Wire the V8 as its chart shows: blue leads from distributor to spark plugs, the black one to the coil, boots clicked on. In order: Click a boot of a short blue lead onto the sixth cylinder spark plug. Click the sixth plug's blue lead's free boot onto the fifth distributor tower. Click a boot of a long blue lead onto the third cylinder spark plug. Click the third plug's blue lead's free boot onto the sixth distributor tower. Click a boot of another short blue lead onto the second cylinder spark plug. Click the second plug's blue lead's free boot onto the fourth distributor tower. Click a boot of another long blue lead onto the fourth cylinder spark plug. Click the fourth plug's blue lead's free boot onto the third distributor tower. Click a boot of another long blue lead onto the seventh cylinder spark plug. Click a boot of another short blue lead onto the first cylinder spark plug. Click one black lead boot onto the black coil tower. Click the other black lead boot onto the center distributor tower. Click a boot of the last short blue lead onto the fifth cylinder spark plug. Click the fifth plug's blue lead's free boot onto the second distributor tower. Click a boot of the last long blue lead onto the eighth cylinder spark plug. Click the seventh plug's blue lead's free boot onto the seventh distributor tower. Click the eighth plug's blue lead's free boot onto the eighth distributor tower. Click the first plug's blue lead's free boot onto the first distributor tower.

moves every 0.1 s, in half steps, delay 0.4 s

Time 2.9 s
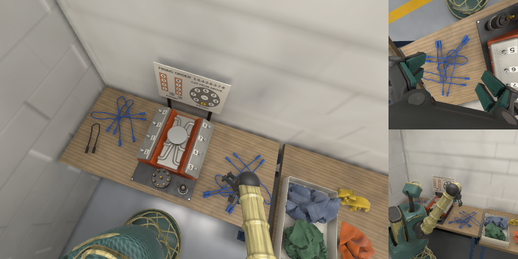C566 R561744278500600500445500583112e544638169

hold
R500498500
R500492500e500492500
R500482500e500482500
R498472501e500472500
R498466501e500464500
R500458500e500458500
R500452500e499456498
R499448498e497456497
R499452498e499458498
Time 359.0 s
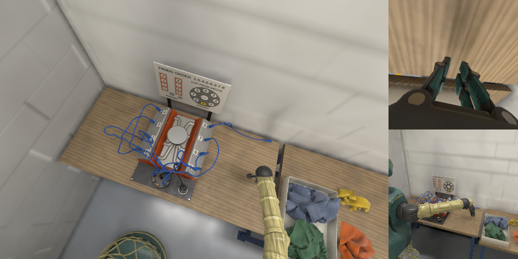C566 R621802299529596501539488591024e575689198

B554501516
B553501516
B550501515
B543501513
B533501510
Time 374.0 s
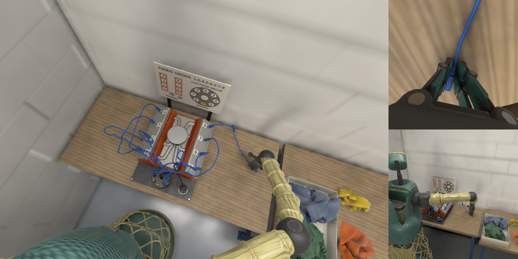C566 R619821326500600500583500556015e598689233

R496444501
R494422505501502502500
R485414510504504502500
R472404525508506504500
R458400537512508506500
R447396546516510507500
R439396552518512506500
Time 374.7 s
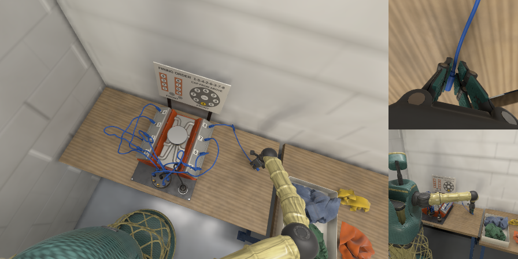C566 R617806327500600502584499555015e600681227

R434394556519512505500
R434396556519510505500
R434396556518510503500
R434396556518508503500e499476498
R436396557520508502500
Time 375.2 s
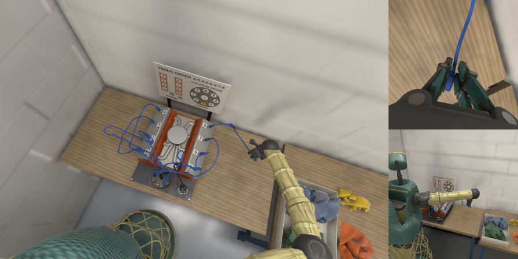C566 R603778340497598517589495546015e602671220

R436398557521508501500
R433396557524506501500
R434396556527506501500
R441400551528508503500
R447406546529508505500
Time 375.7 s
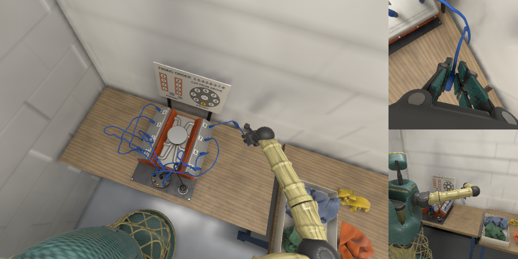C566 R586750355497594535592489537015e601663220

R455414536528506506500
R464420529525506505500e501496492
R477432519519504505500
R488444510514502504500
R495466504507502502500
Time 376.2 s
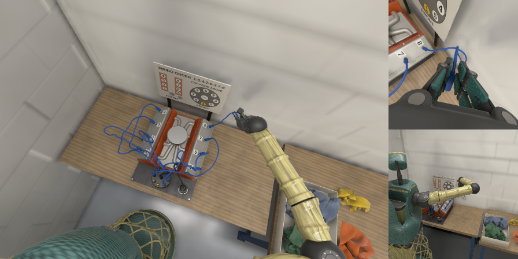C566 R572724368499582557595483527015e601656220

R498488501
hold
hold
hold
hold
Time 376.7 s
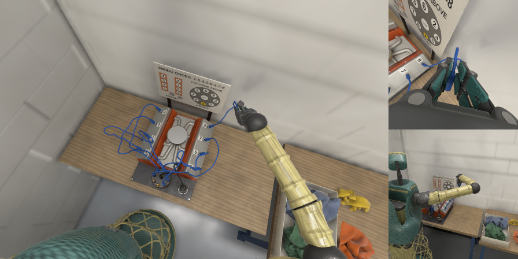C566 R569712371498576565596483522015e601655218

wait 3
R499500498 B496500499
B485500496
R497496497503500500500 B471500493
B458500489
B449501486
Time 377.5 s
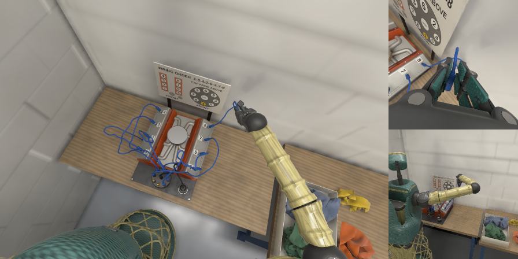C566 R569713371498576565596483522015e601655218

B444501485
B444501487
B450501488
B459500490
B472500494
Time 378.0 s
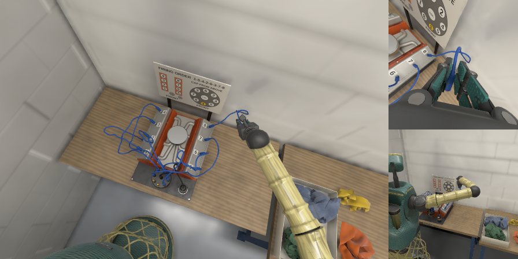C566 R570713345501575566597483518015e595655187

hold
hold
hold
hold
hold
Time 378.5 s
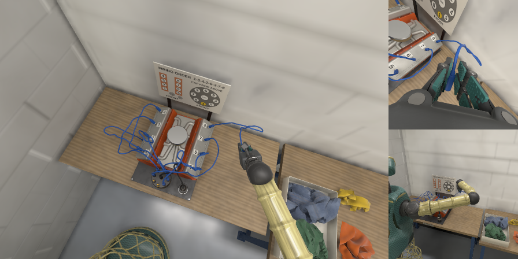C566 R568712320503575566597483515015e590655165

R496494495
hold
hold
hold
hold
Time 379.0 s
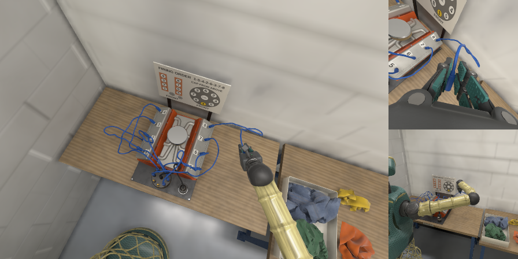C566 R569712319503575566597483515015e589655164

hold
hold
hold
hold
hold
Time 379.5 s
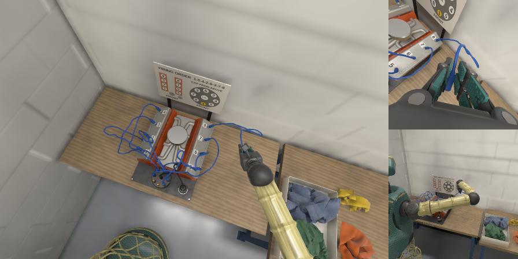C566 R569713320503575566597483515015e589655164

hold
hold
hold
hold
hold
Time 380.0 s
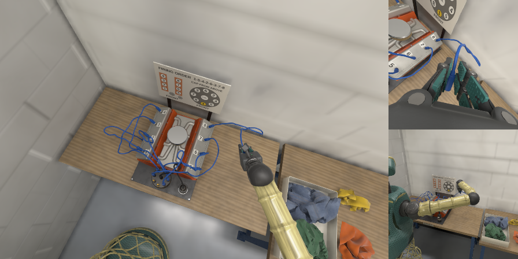C566 R569713320503575566597483515015e589655164

hold
hold
R494498499
R474490500509500498500
R450480499516500497500
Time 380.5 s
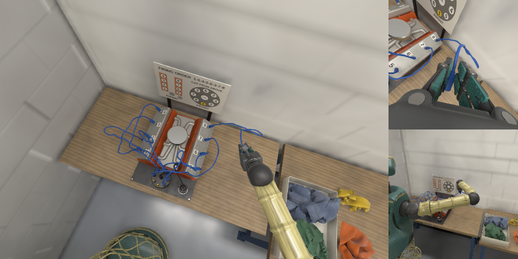C566 R569713320503575566597483515015e589655164

R435472499520498496500
R424468502522496498500
R414466505524496498500
R403466507526496500500
R392466510527494501500e499518521
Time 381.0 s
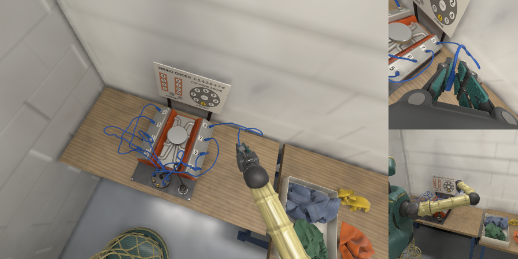C566 R564711320504571570597481513015e590655163

R385464513527494504500e498522532
R384470512526496507500e497524538
R384476509526496510500e497532541
R383484505528498513500
R388492501530500515500
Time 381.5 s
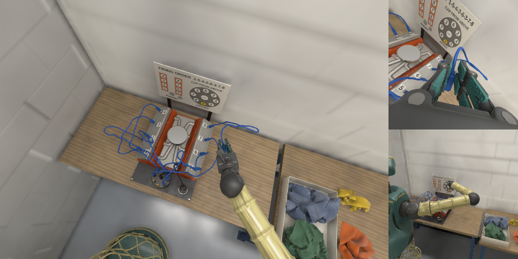C566 R540702322503554584597477512015e590657165

R390502494528504516500
R392512487527506517500
R392522482529508517500
R395530475529510517500
R398542466528512516500
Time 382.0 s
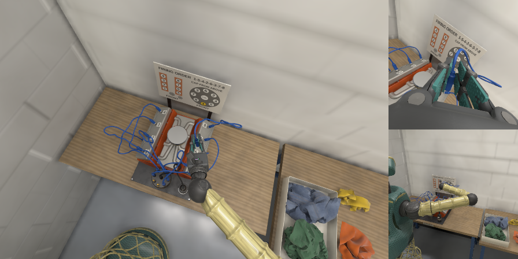C566 R506696324497530595599485507015e587669181

R403552460525514515500e451610583
R411564454524516514500
R417574449522518511500
R429586444516520507500
R438596439509518505500
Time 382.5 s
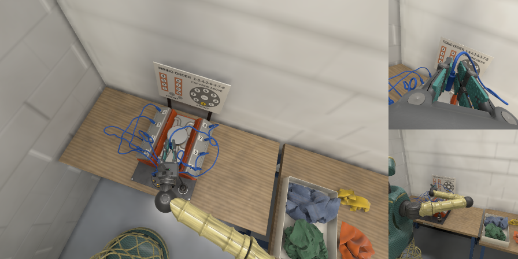C566 R478704317503505600600500497015e579692202

R451604439503518500500
R462610441497518497500
R477610449493516495500
R489608458491514492500
R499598467488510492500e480554485
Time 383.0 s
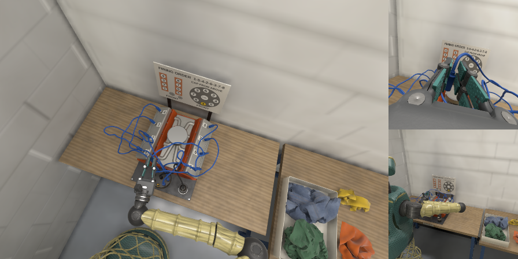C566 R459725302519492598598510482015e563721217

R505588478488508492500e488542482
R508572491489504493500
R506556501493502495500
R503532503
R501512502
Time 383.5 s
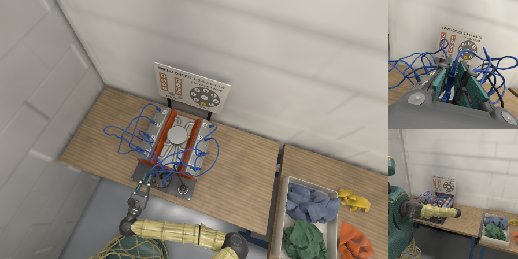C566 R454750291529496595596505471015e555736217

hold
hold
hold
R498504501
R499508498
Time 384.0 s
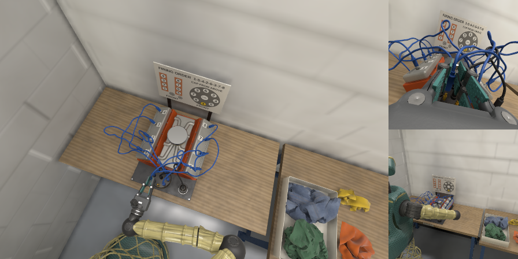C566 R456762290532500595595500468015e554740214

R499510498
R499510498503500500500
R497512500
R497512500
R500512500
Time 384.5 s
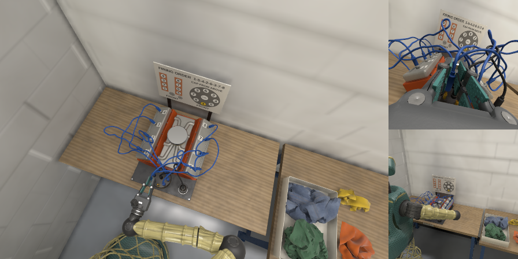C566 R456763290532500595595500468015e554740214

R500510500
R500510500
R499512498
R499514498
R497514497
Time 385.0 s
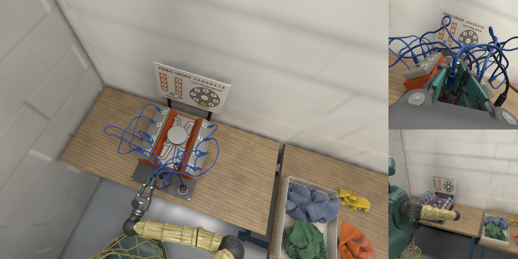C566 R456767290532499595595501468015e553742214

R497512497
R497518497
R499522498
R499526498494500502500
R497522500
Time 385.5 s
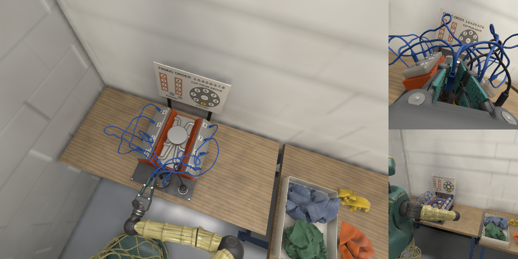C566 R456769290532497595595500468015e553742214

R499520498
R499518498
hold
hold
hold
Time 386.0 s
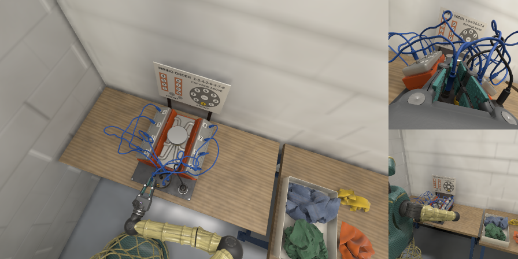C566 R456771290532498595595500468015e552744213

hold
R497504500
R497496500
R499494498
R497494497
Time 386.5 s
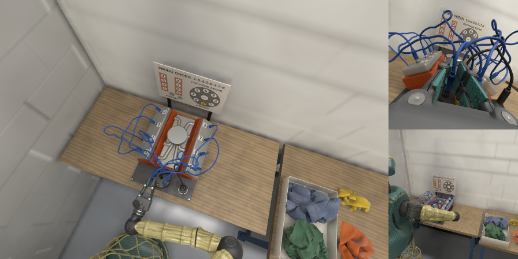C566 R456772290532497595595501468015e552744213

hold
hold
R499498498500500500500
hold
hold
hold
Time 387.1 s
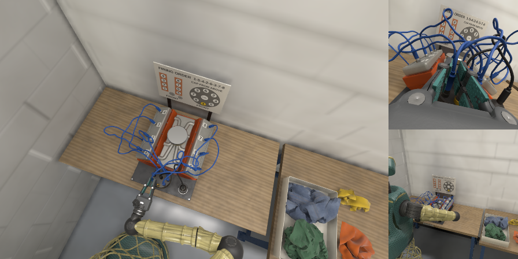C566 R456772290532500595595500468015e553743213

R500500500
hold
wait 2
R500500500500500500510
R500500500500500500508
hold
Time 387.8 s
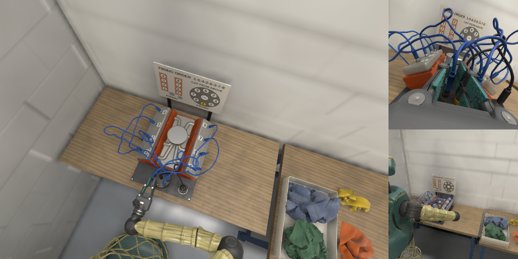C566 R456772290532500595595501468015e553743213

hold
R496498495
R492496481
R488492466
R486494457
R485496456
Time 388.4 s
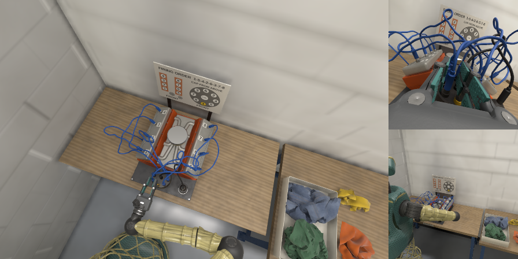C566 R456772290532500595595501468025e553743213

R484498459e493534475
R486496467e494542461
R494498479e496528473
hold
R498500501502500499500
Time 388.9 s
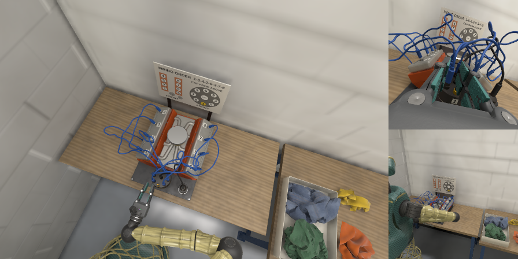C566 R453770281532500595595501468024e552748210

hold
B499500502
B493500511
B482500527
B472499544
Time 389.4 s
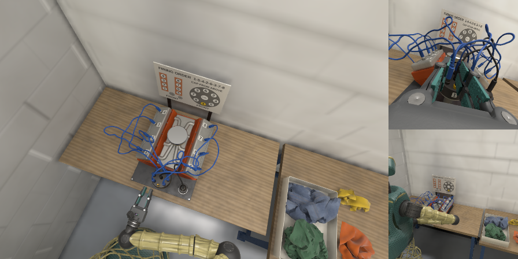C566 R451770277532499595595500468024e551751207

R493498495 B465498556
B461498560
B460498559
B465498554
B473499542
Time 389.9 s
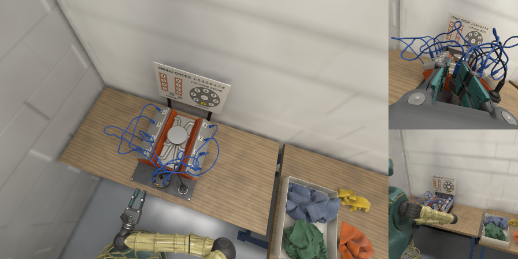C566 R435770273522499598598500478024e539751214

B483500524
hold
R504500502
hold
hold
